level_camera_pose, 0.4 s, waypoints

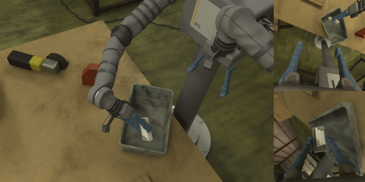R 105 1030 569, 71 70 -13, -60 68 41, 46. L 294 706 579, 0 100 0, -68 0 73, 124. Camera 1898, 6 80 59, 100 -8 0
R526758392571570487440568541046 L574676395500600500432500573124

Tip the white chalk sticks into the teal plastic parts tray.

R526758392570570487490528596045
